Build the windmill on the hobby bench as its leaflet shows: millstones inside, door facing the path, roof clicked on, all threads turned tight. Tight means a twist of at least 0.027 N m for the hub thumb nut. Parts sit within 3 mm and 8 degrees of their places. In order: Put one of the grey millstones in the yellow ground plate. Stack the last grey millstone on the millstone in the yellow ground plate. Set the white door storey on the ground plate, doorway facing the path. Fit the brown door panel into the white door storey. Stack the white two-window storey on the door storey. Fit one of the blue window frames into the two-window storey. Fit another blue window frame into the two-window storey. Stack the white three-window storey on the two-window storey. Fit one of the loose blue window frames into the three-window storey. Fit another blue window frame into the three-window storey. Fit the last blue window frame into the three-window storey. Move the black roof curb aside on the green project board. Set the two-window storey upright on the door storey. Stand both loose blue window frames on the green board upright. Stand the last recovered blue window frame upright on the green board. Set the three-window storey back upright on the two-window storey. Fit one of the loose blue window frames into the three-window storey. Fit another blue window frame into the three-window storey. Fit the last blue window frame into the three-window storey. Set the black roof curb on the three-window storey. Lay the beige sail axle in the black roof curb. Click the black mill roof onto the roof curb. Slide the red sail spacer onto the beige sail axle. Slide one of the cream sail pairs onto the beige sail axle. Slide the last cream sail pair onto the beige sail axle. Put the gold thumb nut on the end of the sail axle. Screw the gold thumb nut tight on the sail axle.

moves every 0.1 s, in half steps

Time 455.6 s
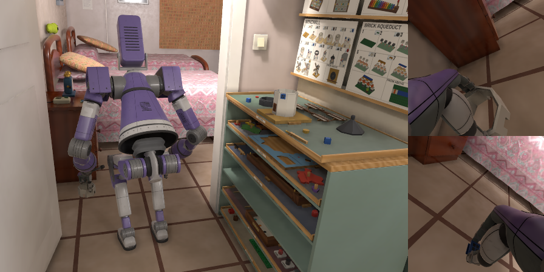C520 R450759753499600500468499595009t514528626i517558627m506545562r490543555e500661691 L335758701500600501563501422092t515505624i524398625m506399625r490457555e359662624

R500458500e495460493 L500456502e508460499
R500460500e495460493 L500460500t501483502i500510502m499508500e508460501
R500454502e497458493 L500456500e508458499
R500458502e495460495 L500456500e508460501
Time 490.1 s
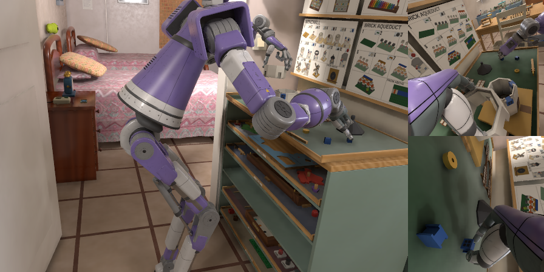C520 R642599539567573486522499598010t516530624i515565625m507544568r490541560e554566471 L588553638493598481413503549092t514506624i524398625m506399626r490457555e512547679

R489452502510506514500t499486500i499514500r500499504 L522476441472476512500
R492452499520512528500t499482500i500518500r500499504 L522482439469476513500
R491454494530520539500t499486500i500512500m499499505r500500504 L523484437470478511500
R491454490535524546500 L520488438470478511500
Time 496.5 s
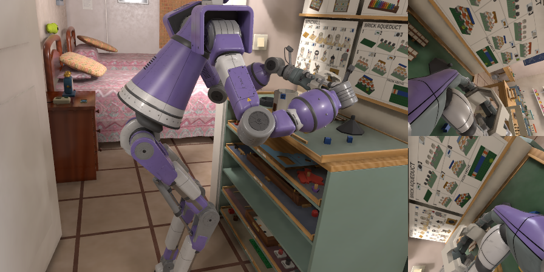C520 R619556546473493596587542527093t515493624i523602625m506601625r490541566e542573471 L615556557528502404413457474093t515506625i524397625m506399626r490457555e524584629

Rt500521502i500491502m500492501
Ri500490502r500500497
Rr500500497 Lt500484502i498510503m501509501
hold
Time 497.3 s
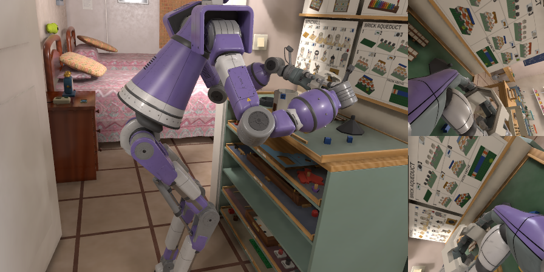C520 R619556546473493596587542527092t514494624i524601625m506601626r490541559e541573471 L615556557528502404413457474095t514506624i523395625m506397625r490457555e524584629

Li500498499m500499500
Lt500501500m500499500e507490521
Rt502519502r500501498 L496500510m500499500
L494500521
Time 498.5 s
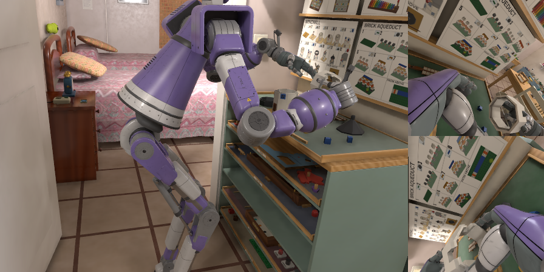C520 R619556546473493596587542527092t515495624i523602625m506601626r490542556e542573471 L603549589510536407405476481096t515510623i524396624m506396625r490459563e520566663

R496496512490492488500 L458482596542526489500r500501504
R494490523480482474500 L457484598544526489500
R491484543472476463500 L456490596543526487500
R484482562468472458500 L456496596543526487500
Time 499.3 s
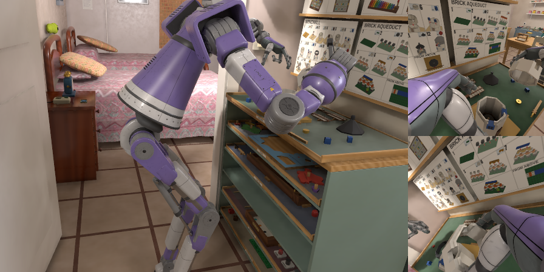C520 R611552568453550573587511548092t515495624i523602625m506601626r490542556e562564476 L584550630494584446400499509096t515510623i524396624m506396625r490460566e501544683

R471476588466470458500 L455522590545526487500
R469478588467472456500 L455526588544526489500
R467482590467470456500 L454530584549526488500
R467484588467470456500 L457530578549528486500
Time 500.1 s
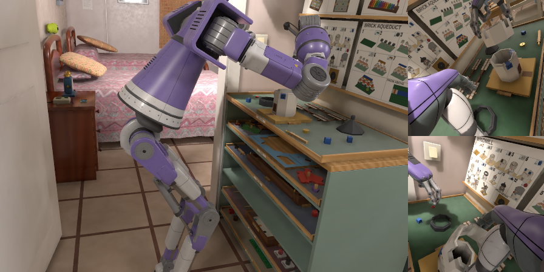C520 R600549602481596518559497580092t515495624i523601625m506601626r490543556e588547509 L571559658501600500408501540096t515510623i524396624m506396625r490460566e480528688

R474524559470474461500 L500500502502500500500
R481538541473476465500
R490548521483486479500
R497546506
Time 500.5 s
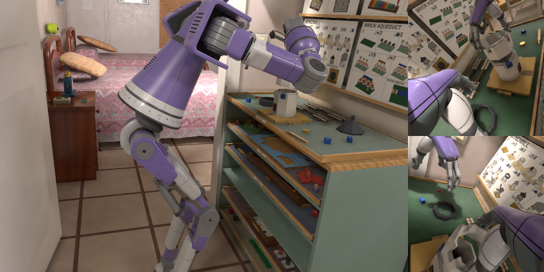C520 R597558609499600500548500588092t515494624i523601625m506601626r490543556e590543521 L571559658501600500408500540096t515510623i524396624m506396625r490460566e480528688

R498530500 L500500498
R500510500502500500500
R500500500
hold
hold
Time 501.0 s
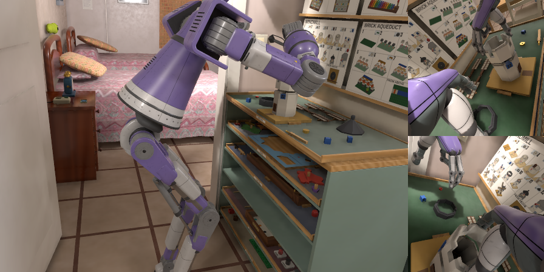C520 R597560609499600501548500588092t515494624i523601625m506601626r490543556e589546520 L571559658501600500408500540096t515510623i524396624m506396625r490460566e480529688

R500508500
R498516500498500498500
R498516500
R498510500
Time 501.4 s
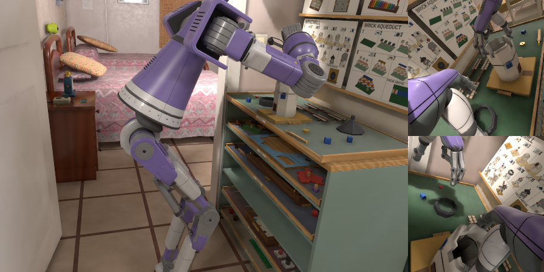C520 R597563609500600500548500588092t515494624i523601625m506601626r490543556e589547519 L571559658501600500408500540096t515510623i524396624m506396625r490460566e480529688

R500508500
R500506500
R500504500
hold
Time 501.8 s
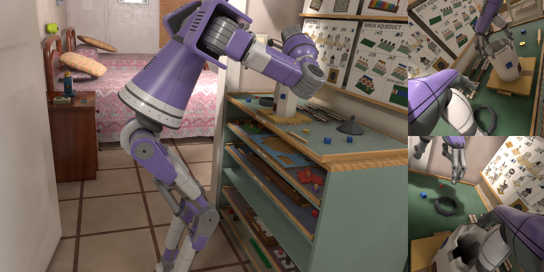C520 R597564609500600500548500588092t515495624i523601625m506601626r490543556e588548519 L571559658501600500408500540096t515510623i524396624m506396625r490460566e480529688

hold
Rt500514502i500492502m500494500 L506510503502486502500t500494501i500506501m500502500
Rt500505501i500497501m500498500 L511524508505472505500t500488501i500512501m500508500
Rt500499500i500501500m500501500 L514538512509462506500t500485501i500514501m500512500
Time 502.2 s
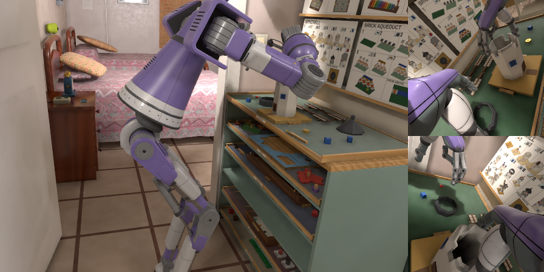C520 R597564609501600500548500588093t515494624i523602625m506601625r490543556e588548519 L572562658499600502405498531090t515505624i524402625m506398625r490460566e481530688

R500498500t500499500i500501500m500501500 L515548519511454506500t500488500i500512500m500512500
R500482500t500499500i500501500m500502500 L512554524509450506500t500489500i500511500m500512500
R500462500t500498500i500502500m500503500 L506554525510448504500t500488500i500511500m500512500
R500450500 L498556526508448499500t500487500i500512500m500512500
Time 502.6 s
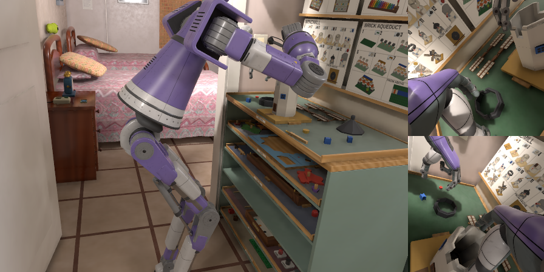C520 R597560609501600500548499588096t515492624i523604625m506604625r490543556e589546520 L574572663493600507400493496059t515489625i524417626m506414625r490460566e485536686

R502450498t500497500m500501500r500499503 L489554529505448495500t500489500i500512500m500512500
R511448484r500499505 L481552527499448492500t500491500i500507500m500512500
R520450463r500499505 L475546526497450491500t500498500i500506500m500505500
R534454439i500501500r500499505 L470544523493452491500t500497500m500505500e472488499
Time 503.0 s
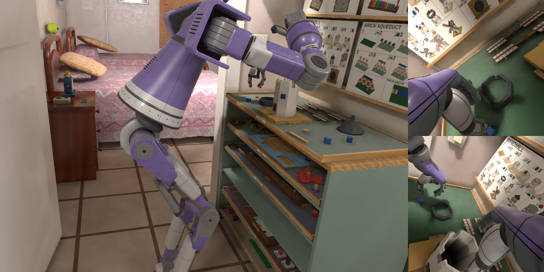C520 R599550605501600500548500588096t515489623i523604625m506605625r490542560e591540519 L571583669495600505408498460035t515478625i524428626m506428626r490460566e480537686

R545462422r500499505 L469542517493456491500t500499499m500502499e473482502
R551468411r500499504 L476544512495466493500t500493499i499504499m500505499r500500498
R552476409r500499503 L485542506497480495500t500499500i500501500m500501500r500501500
R551480411 L493526503t500494499i500503499m500503499r500500499
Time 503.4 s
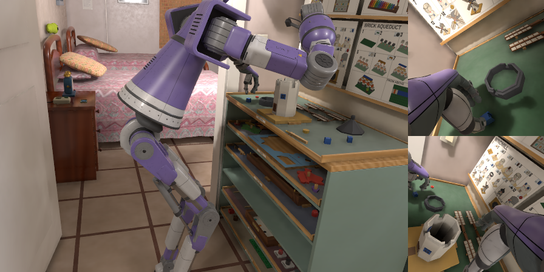C520 R609543588501600501548499588096t515489623i523605625m506605625r490541565e591537505 L566592672500600500421500439027t515474624i523432625m506431625r490460565e477536686

R552482409 Lt500502500i500498500m500500501r500500501
R552482405
R550486409 Lm500499501
R546488420498500502500
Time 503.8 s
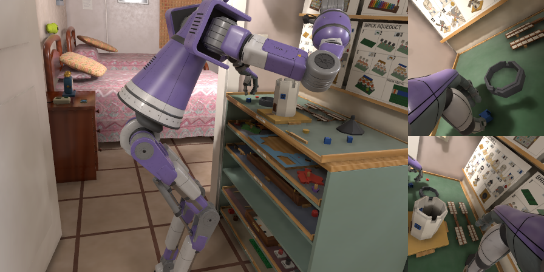C520 R619539568501600501548499588096t515489623i523605625m506605625r490540566e587535491 L566593672500600500421500439029t515475624i523431625m506431626r490460566e476536686

R537490437
R522492463
R509498485500500500500
hold
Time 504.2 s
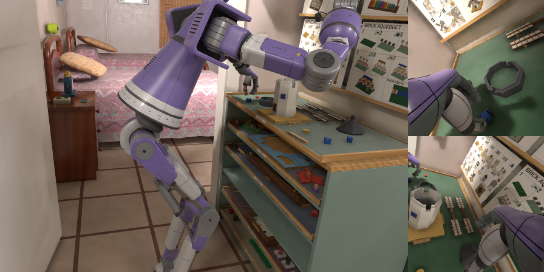C520 R624538560500600500547500588096t515489623i523605625m506605625r490540566e586534486 L566593672500600500421500439030t515476624i523431625m506431626r490460566e476536686

hold
L500518498t500498501i500501501m500503500
L500536498t500499500i500499500m500502499
L500542500t500494499i500502500m500504499r500500499
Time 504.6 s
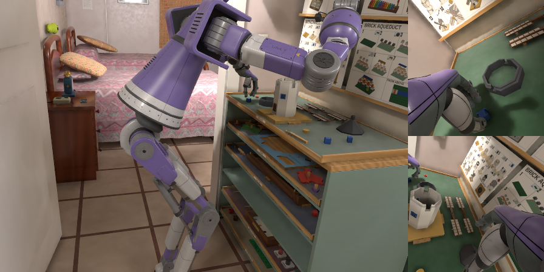C520 R624538560500600500547500588096t515489623i523605625m506605625r490540566e586534486 L566597672500600500421500439028t515475624i523431626m506433625r490460566e476538685

L500534500t500499500m500501500r500501500
L500520500t500495500i500503500m500502500r500500499
Lt500501500i500501500m500499500r500500501
Lt500498500i500501500m500501500
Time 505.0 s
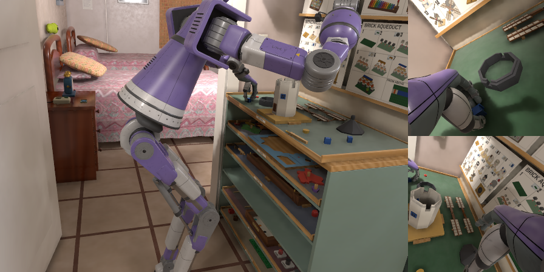C520 R624538560500600500547500588096t515489623i523605625m506605625r490540566e586534486 L566601672500600500421500439023t515472624i523433625m506434625r490460566e476541684

Lt500501500i500501500m500499500
Lt500499500i500502500m500502500
Lt500496500i500504500m500504500
Li500504500
Li500505500m500504500
Lt500497500i500505500m500505500
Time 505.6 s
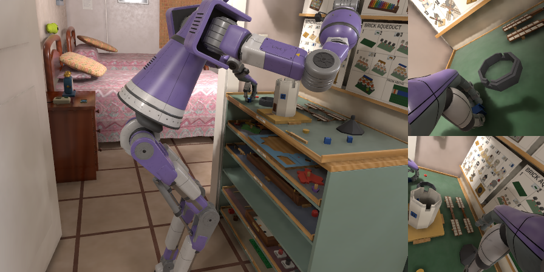C520 R624538560500600500547500588096t515489623i523605625m506605625r490540566e586534486 L566601672500600500421500439015t515468624i523438625m506438625r490460566e476541684

Lt500497500i500505500
Lt500501500i500505500m500505500
Lt500497499i500501499m500501499r500500499
Lt501492497i500502498m500502498r500500497
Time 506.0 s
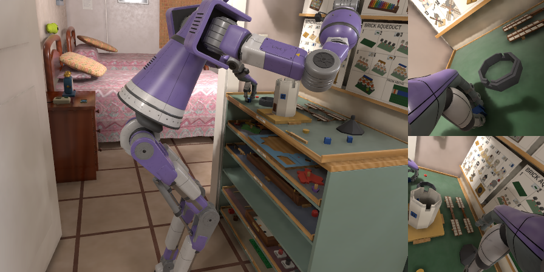C520 R624538560500600500547500588096t515489623i523605625m506605625r490540566e586534486 L566601672500600500421500439013t515469625i524442626m506442626r490460566e476541684

Lt501486496i499503498m500503498
L500498500t501488497r500500497
L503478496500502500500t501490497i499505499r500500497
L508456489500508500500m499505498r500500497
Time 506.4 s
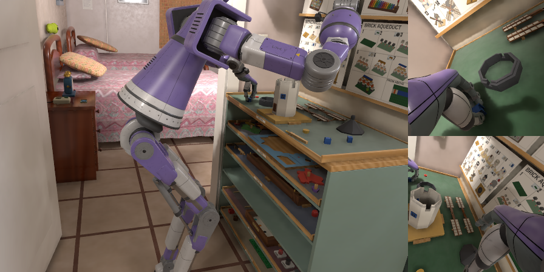C520 R624538560500600500547500588096t515489623i523605625m506605625r490540566e586534486 L566600671500600500421500439011t515466624i523440625m507440625r490460563e476540684

L523436469500526502500r500500497
L539426450500542502500r500500497
L549420435498554502500
R500500500 L552424432498554502500r500499497
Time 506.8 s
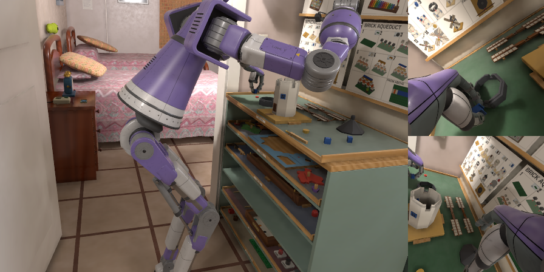C520 R624538560500600500547500588096t515489623i523605625m506605625r490540566e586534486 L573585662499600500408499461011t515466624i524440625m506441625r490460559e482540685

L554420428498558500500
L553422426498560500500
L551424423498564500500r500499499
L550426421498566500500
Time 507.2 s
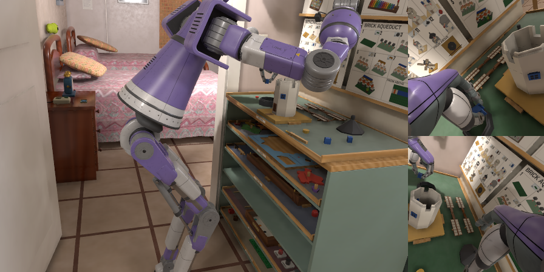C520 R624538560500600500547500588096t515489623i523605625m506605625r490540566e586534486 L584569647499600499400499504011t515466624i524440625m506441625r490459557e498545683

L544434420498564500500
L542438418498566500500r500499499
L539446413498566500500
L535454411500566498500
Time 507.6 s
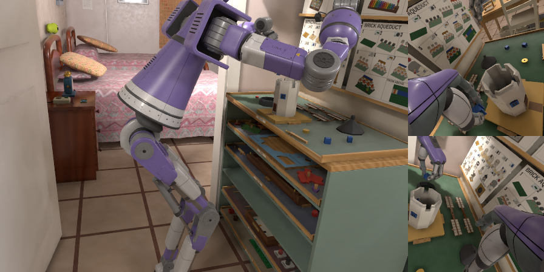C520 R624538560500600500547500588096t515489623i523605625m506605625r490540566e586534486 L592556629498600499413499549011t515466624i524440625m506441625r490457556e518544677

L532462406500566498500
L528472403498564498500
L525488401498566498500
L522504404498564498500
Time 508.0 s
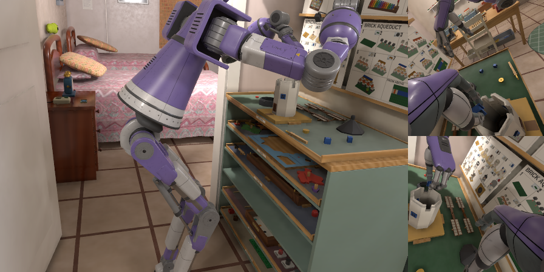C520 R624538560500600500547500588096t515489623i523605625m506605625r490540566e586534486 L598550609499600500445500584011t515466624i524440625m506441625r490457555e537542666

L516522430500552498500t500491498
L509534457500536498500
L503528484498518498500
L501512496
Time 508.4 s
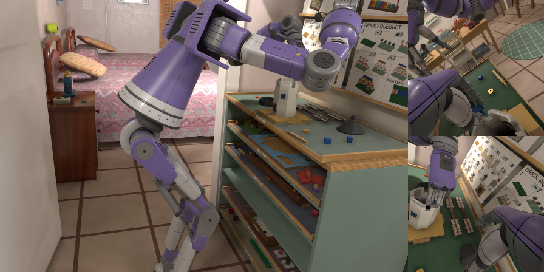C520 R624538560500600500547500588096t515489623i523605625m506605625r490540566e586534486 L600555599500600500471500596011t515466624i524440625m506441625r490457555e544544658

hold
L500500500500500500500
hold
L500508500502502502500
L500514498502504502500
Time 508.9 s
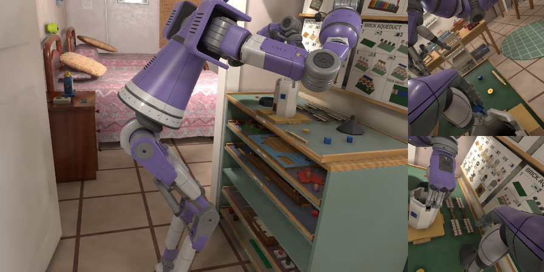C520 R624538560500600500547500588096t515489623i523605625m506605625r490540566e586534486 L600556599500600500472500596011t515466624i524440625m506441625r490457555e544545658

L498516498500504502500
L498512498
L500510500
L500510500
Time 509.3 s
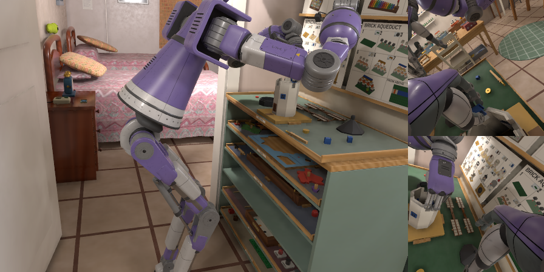C520 R624538560500600500547500588096t515489623i523605625m506605625r490540566e586534486 L600559598499600499473500596011t515466624i524440625m506441625r490457555e543546658

hold
hold
hold
L500510500
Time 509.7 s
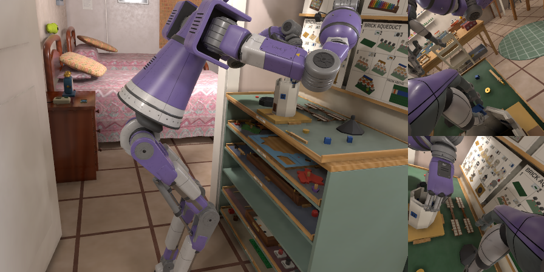C520 R624538560500600500547500588096t515489623i523605625m506605625r490540566e586534486 L600560598499600499473500596011t515466624i524440625m506441625r490457555e543546658

L500520500
L500524500500500498500
L500520500
hold
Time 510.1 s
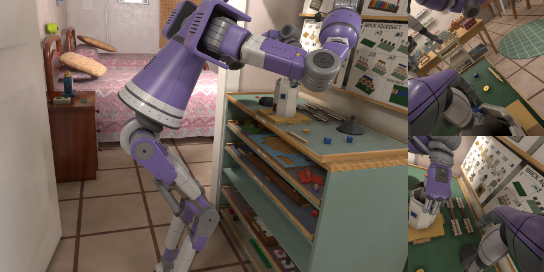C520 R624538560500600500547500588096t515489623i523605625m506605625r490540566e586534486 L600564598500600500473500596011t515466624i524440625m506441625r490457555e542549658

hold
hold
R498520488500494500500t500508502i500493501m500495500 L502500500500502500500t501495499i499503499m500503499
R498542473500488500500t500514502i500487501m500489500 Lt501500500i500501500m500501500
